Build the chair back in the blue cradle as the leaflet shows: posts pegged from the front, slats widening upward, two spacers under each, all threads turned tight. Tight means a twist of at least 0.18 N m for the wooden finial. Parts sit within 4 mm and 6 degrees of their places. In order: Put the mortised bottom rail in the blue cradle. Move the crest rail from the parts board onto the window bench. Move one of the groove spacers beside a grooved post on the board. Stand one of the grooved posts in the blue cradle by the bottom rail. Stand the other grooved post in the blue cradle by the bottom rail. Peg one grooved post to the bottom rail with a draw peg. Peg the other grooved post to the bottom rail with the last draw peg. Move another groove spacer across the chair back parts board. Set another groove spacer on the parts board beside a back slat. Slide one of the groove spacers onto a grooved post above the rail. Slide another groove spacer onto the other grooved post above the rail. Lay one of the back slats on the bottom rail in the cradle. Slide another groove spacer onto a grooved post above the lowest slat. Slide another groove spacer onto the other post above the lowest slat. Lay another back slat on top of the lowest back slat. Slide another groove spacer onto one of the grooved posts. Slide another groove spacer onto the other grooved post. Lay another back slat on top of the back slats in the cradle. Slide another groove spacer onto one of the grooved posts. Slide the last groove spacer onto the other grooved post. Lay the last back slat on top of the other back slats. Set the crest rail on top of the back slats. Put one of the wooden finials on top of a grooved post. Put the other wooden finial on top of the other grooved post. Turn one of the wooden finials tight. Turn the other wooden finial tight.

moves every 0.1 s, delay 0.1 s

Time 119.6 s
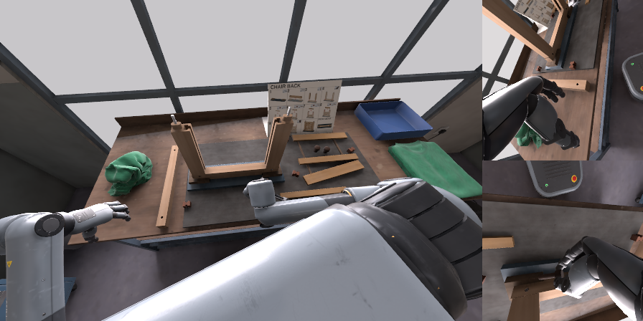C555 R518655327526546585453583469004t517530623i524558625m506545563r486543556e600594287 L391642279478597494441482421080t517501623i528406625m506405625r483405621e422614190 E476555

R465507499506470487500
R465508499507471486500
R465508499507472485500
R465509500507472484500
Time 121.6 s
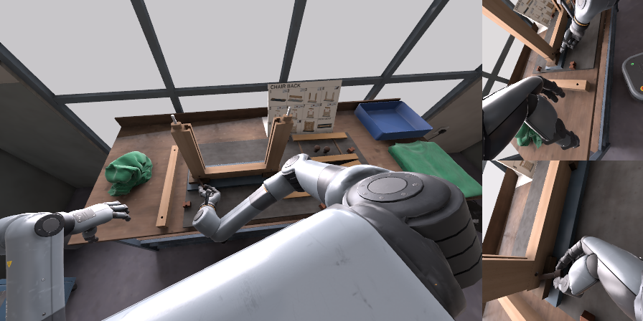C555 R457670327433532567565568532004t517530623i524558625m506545563r486543556e544603310 L391642279478597494441482421080t517501623i528406625m506405625r483405621e421614190 E476555

R499500507
R499500506
R501501504500501500500
R501500502499503500500
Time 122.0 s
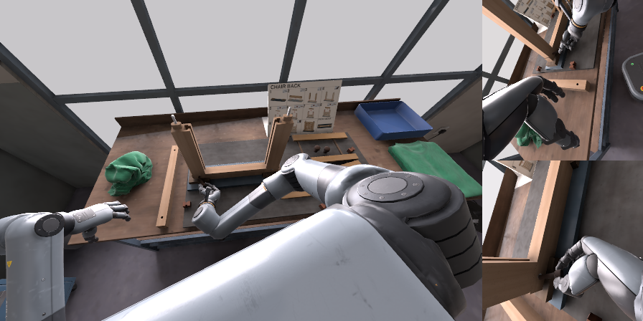C555 R457670330434531569566569531004t517530623i524558625m506545563r486543556e544603310 L391642279478597494441482421080t517501623i528406625m506405625r483405621e422614190 E476555

R499499499496507500500
R496497498493512499500
R493496498491515499500
R491495498491516499500
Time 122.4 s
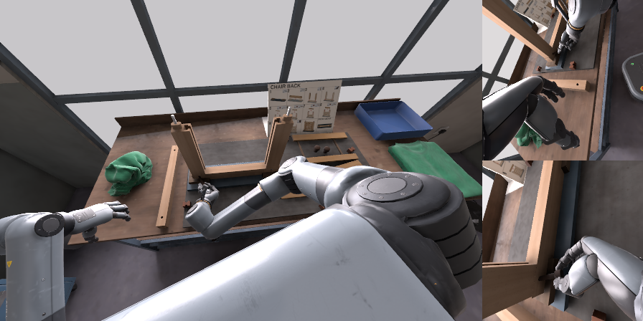C555 R456670330444537574569570518004t517531623i524558625m506545563r486543556e542604308 L391642279478597494441482421080t517501623i528406625m506405625r483405621e422614190 E476555

R491495499491516499500
R491495499491515499500
R493496500494511499500
R496497502497505500500
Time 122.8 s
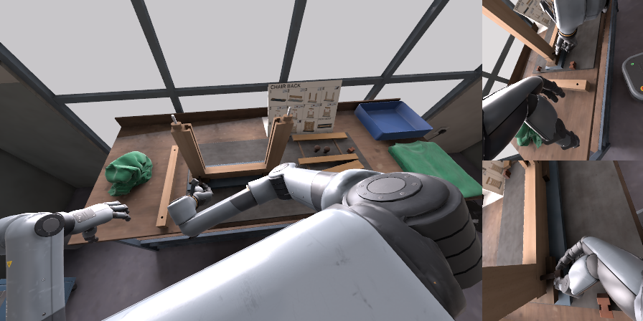C555 R453668329461548579572570493004t517531623i524558625m506545563r486543556e534606304 L391642279478597494441482421080t517501623i528406625m506405625r483405621e422614190 E476555

hold
R500499501500500500500
hold
hold
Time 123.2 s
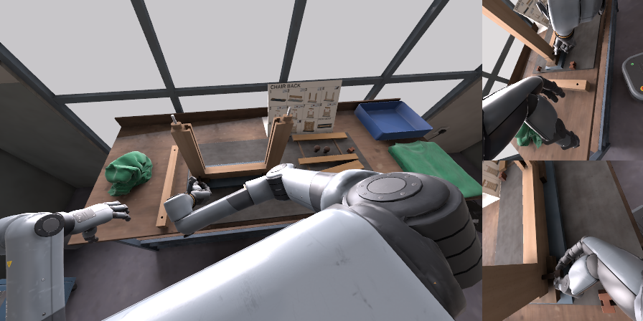C555 R452668330464549579572569490004t517531623i524558625m506545563r486543556e532606304 L391642279478597494441482421080t517501623i528406625m506405625r483405621e421614190 E476555

R499500501
R499500502
R499499504500501500500
R499499506t503515496i499483493
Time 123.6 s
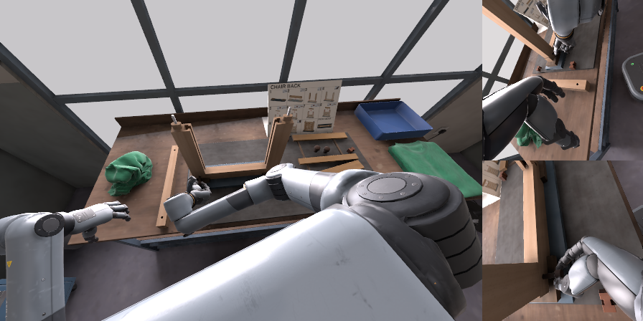C555 R452668331464549579572569490004t517531623i524558625m506545563r486543556e532606304 L391642279478597494441482421080t517501623i528406625m506405625r483405621e422614190 E476555

R499500507500502500500
R499500507
R499500507500501500500
R500500507501501500500
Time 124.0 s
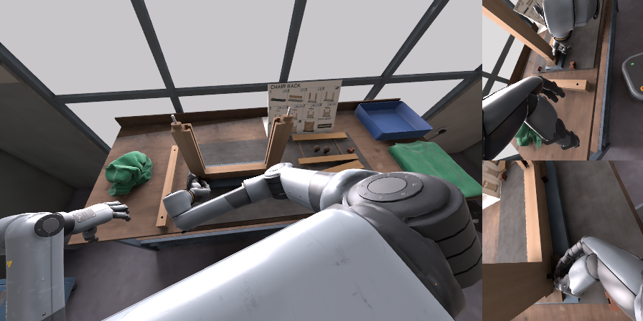C555 R452668333465549580571569488004t517530623i524558625m506545563r486543556e531605304 L391642279478597494441482421080t517501623i528406625m506405625r483405621e422614190 E476555

R499499505
R499499503500501500500
R500499502
hold
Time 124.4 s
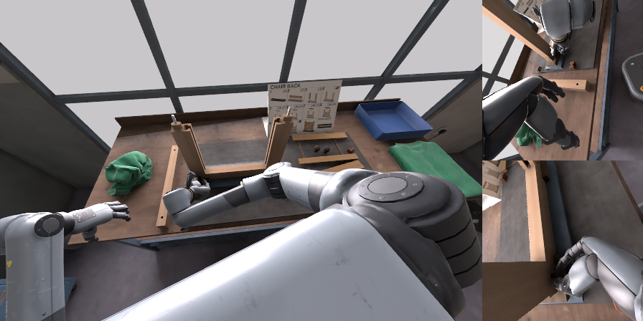C555 R451668335467549581571569487004t516531623i524558625m506545563r486543556e530605304 L391642279478597494441482421080t517501623i528406625m506405625r483405621e422615190 E476555

hold
R500500501t502507498i499491497
Rt501500500i500499500
Rt500499500i500501500
Rt500499500i500502500
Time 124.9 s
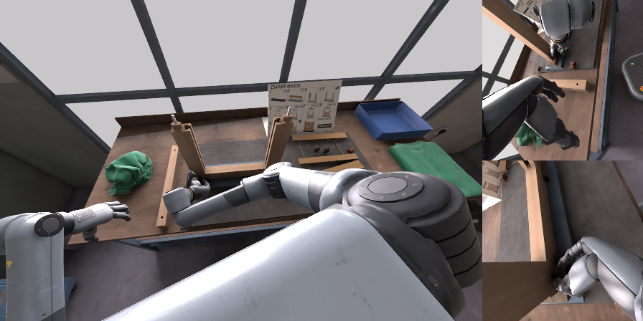C555 R451668336467549581571569487006t516529623i525559626m506545563r486543556e530605304 L391642279478597494441482421080t517501623i528406625m506405625r483405621e422614190 E476555

Rt500498500i500502500
Rt500497500i500502500
Rt501494500i501508499m500499504r500498504
Rt501496500i501507499m500498507r500497506
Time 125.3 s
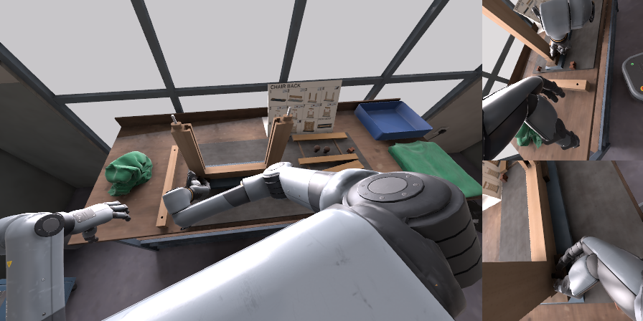C555 R451668336467549581571569487010t516527623i525561626m506545563r486543556e530605304 L391642279478597494441482421080t517501623i528406625m506405625r483405621e422614190 E476555

Rt501499500i501507500m500499509r500498507
Rt500501500i501506501r500499506
R501501497i501507501m500501505r500500505
R502501493
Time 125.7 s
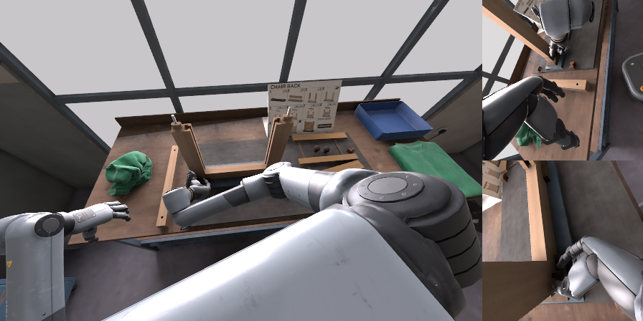C555 R451667336467549581571569488013t517524623i525564624m506543572r487540564e530605304 L391642279478597494441482421080t517501623i528406625m506405625r483405621e422615190 E476555

R501501489i501507501
R500500487m500500501
R496497489i500500501
R492494494i500497500
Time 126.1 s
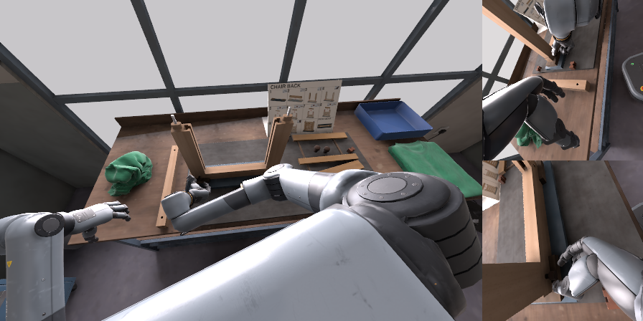C555 R451667331467549581571569488016t517525623i526572625m506544575r487540566e530605303 L391642279478597494441482421080t517501623i528406625m506405625r483405621e422614190 E476555

R490493499
R491495503
R493497505i500499500
R497498506
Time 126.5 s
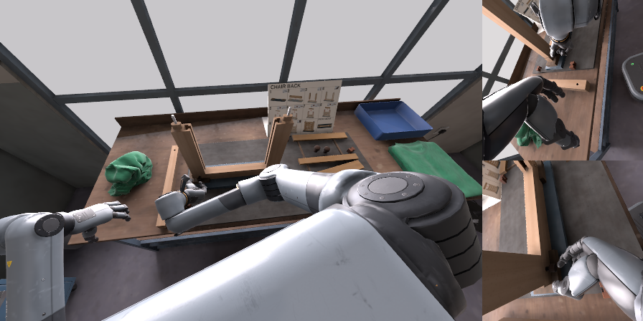C555 R447665331467549581571569487015t517525623i525569625m506544575r487540566e527605303 L391642279478597494441482421080t517501623i528406625m506405625r483405621e422615190 E476555

R500499506
R500500506
R500500505
R499500504
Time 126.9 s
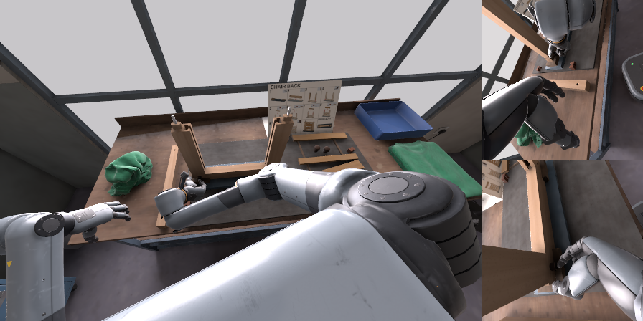C555 R447665333467549581571569487015t517525623i525568625m506544575r487540566e526604303 L391642279478597494441482421080t517501623i528406625m506405625r483405621e422614190 E476555

R499500505
hold
R500500504
Ri500499499
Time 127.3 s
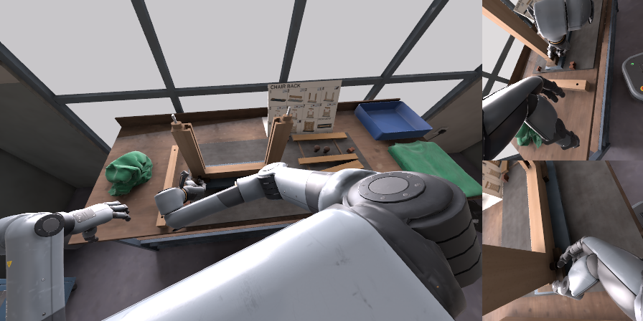C555 R447665334467549580571569487015t517525623i525569625m506544575r487540566e525604304 L391642280478597494441482421080t517501623i528406625m506405625r483405621e422615190 E476555

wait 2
Ri500498500
R500499501t500498500i500501500
R501498497
R501495491i500501500
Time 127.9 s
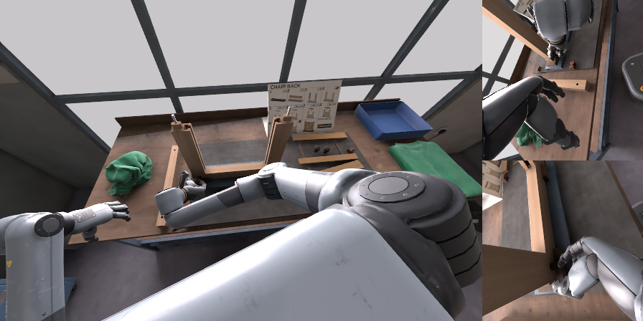C555 R447664334467549580571569487015t517524623i526569625m506544575r487540566e526604304 L391642280478597494441482421080t517501623i528406625m506405625r483405621e422615190 E476555

R502491484
R502488482
R502487485
R506490491498502501500
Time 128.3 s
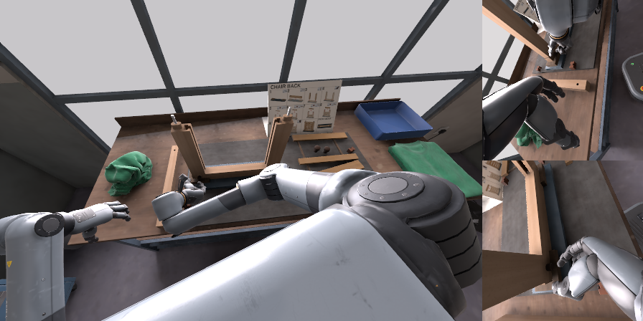C555 R448661328467549580571569487017t517523623i526570625m506544575r487540566e527605303 L391642279478597494441482421080t517501623i528406625m506405625r483405621e422614190 E476555

R515494496494505503500
R527496500490510506500
R540495500485514510500
R549494501483517512500
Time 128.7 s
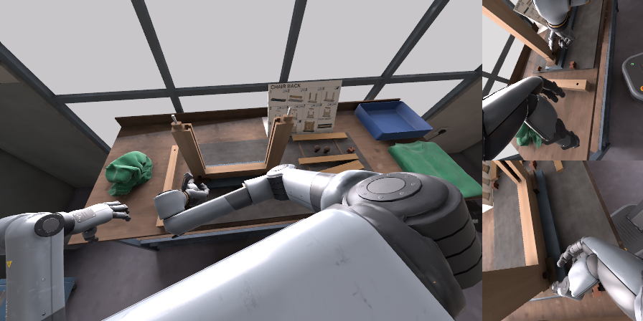C555 R454658326470554579567571476017t517523623i526570625m506544575r487540566e534606303 L391642279478597494441482421080t517501623i528406625m506405625r483405621e422614190 E476555

R553493501482519513500
R553493501482520513500
R553494501482521513500
R553494502483522513500e555501472
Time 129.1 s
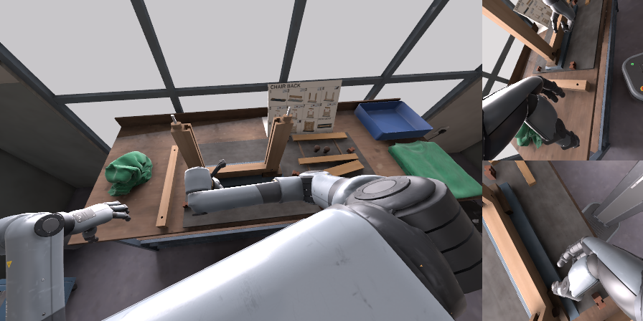C555 R476655326478569569542571443017t517523623i526570625m506544575r487540566e558609300 L391642279478597494441482421080t517501623i528406625m506405625r483405621e421615190 E476555

R553494502484522513500e553498467
R555494502485522513500e551494464
R554494502486523513500e547491462
R554494502487523513500e542489458
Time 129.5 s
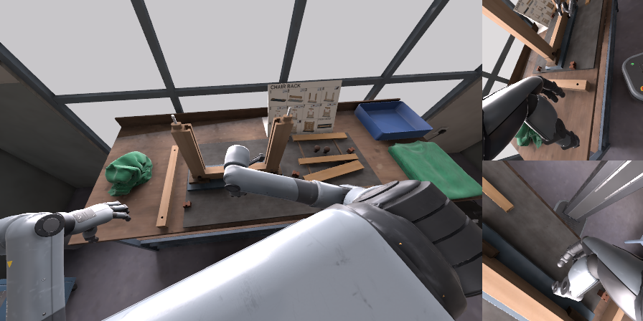C555 R500653327484581557506558419017t517523623i526570625m506544575r487540566e582608287 L391642279478597494441482421080t517501623i528406625m506405625r483405621e422615190 E476555

R554495502488524513500e536488455
R554495502489524512500e529489454
R554495503489524512500e521490453
R555496503490525511500e514491454
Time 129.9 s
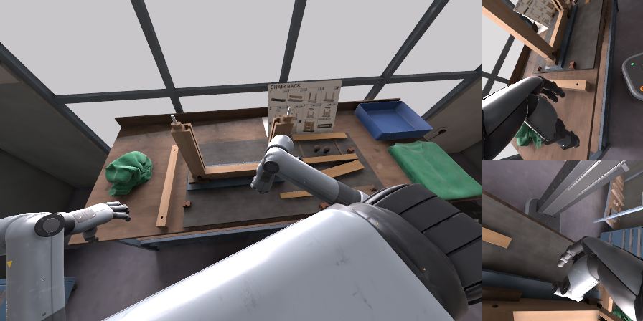C555 R523650327485587547466540415017t517523623i526570625m506544575r487540566e598603268 L391642279478597494441482421080t517501623i528406625m506405625r483405621e422615190 E476555

R555497503492526511500e508492456
R554497502493526510500e503495459
R554497502494526510500e498496463
R554499502494526510500e495497468
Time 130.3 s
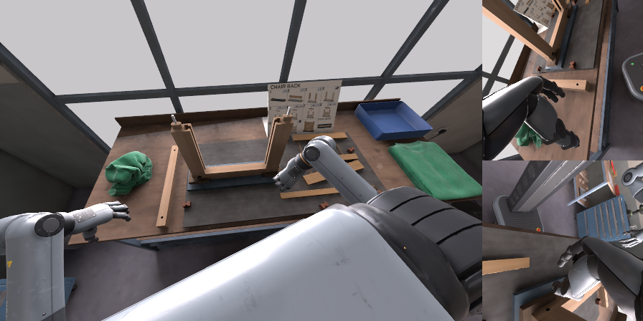C555 R546649328486591540432521430017t517523623i526570625m506544575r487540566e602600248 L391642279478597494441482421080t517501623i528406625m506405625r483405621e422615190 E476555

R554500502495526509500e494498473
R554500502496526508500e493500476
R554500501497526507500
R553501501498527506500
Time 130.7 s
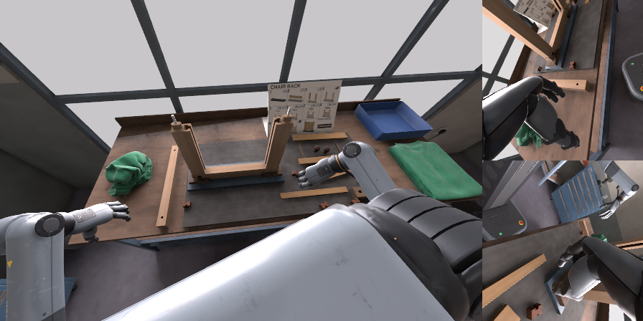C555 R570648328489592538408505461017t517523623i526570625m506544575r487540566e599599236 L391642279478597494441482421080t517501623i528406625m506405625r483405621e422615190 E476555

R553502501499527505500
R553503500500527505500
R553504500501527504500
R553505501502526503500
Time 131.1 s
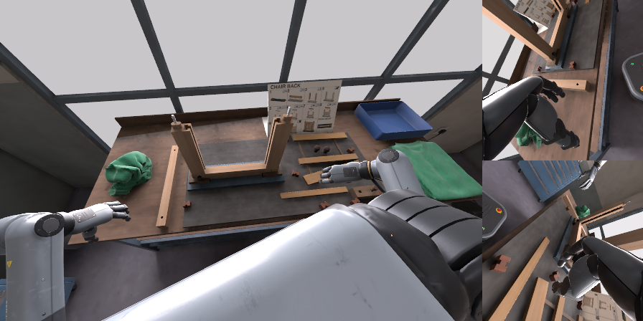C555 R593649329496592539400496500017t517523623i526570625m506544575r487540566e596600230 L391642279478597494441482421080t517501623i528406625m506405625r483405621e422614190 E476555

R553506500503526502500
R552506500504527501500
R551507500504527500500
R551508500505526499500
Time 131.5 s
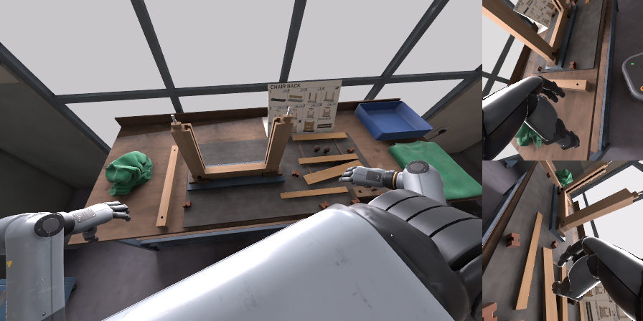C555 R617651329508590542408490539017t517523623i526570625m506544575r487540566e593601227 L391642279478597494441482421080t517501623i528406625m506405625r483405621e421614190 E476555

R552510500506525498500
R550511501506524497500
R548511501507524496500
R541510501506521496500
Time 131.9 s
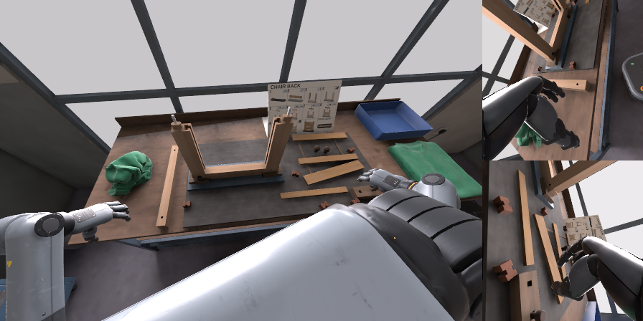C555 R640654329525586543428487569017t517523623i526570625m506544575r487540566e590604229 L391642279478597494441482421080t517501623i528406625m506405625r483405621e422614190 E476555

R531508501505516496500
R519505501503510497500
hold
hold
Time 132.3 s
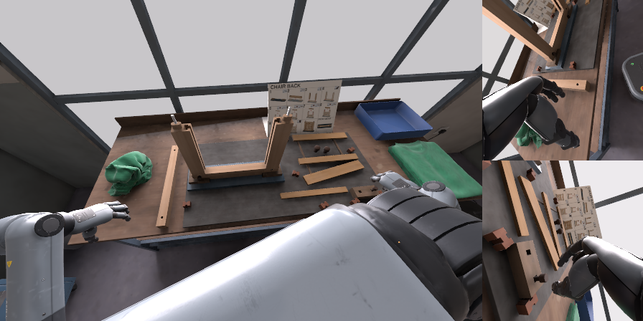C555 R655658329539582542447483583017t517523623i526570625m506544575r487540566e587607231 L391642279478597494441482421080t517501623i528406625m506405625r483405621e422615190 E476555

hold
R500500500
hold
R500503501
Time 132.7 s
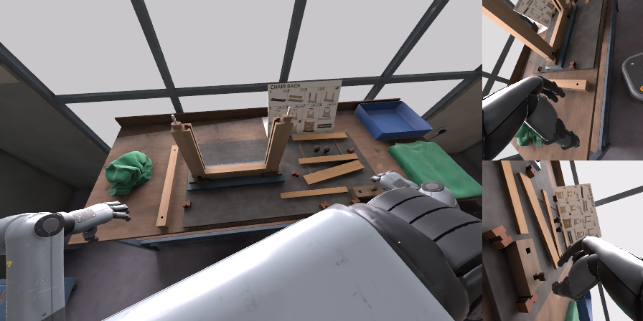C555 R655658329540582541447484583017t517523623i526570625m506544575r487540566e587607231 L391642279478597494441482421080t517501623i528406625m506405625r483405621e422614190 E476555

R500507501
R500511500500500499500
R500513500
R500513500
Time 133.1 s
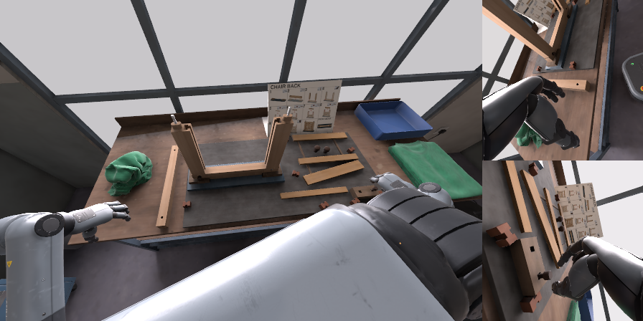C555 R655661329541581542447484583017t517523623i526570625m506544575r487540566e587608232 L391642279478597494441482421080t517501623i528406625m506405625r483405621e422614190 E476555

R500512500
R500509500
R500506500
hold
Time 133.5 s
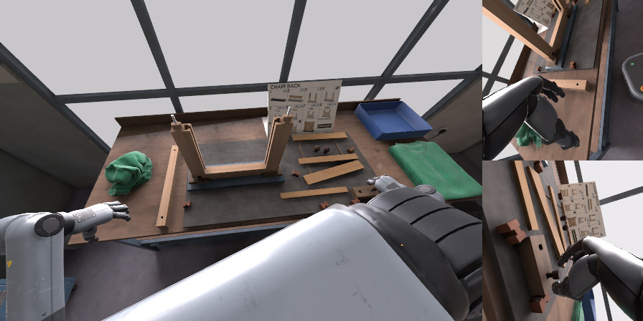C555 R655666329541581542447484583017t517523623i526570625m506544575r487540566e586609234 L391642279478597494441482421080t517501623i528406625m506405625r483405621e422614190 E476555

hold
R500500500
hold
Rt500503500i500499500
Rt500505500i500496500
hold
Rt500504500i500496500
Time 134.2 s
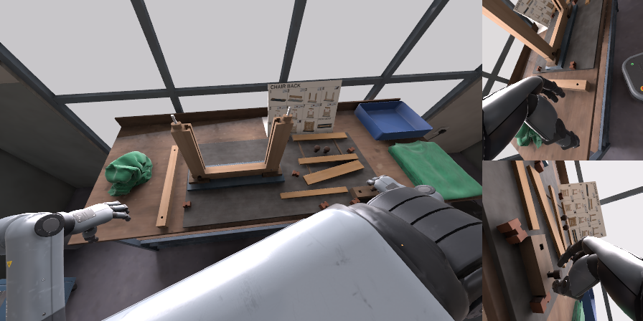C555 R655666329541581542447484583013t517526623i525568625m506544575r487540566e586609234 L391642279478597494441482421080t517501623i528406625m506405625r483405621e422614190 E476555

Rt500503500i500496500
Rt500503500i500496500
Rt500503500i500496500
Rt500503500i500496500
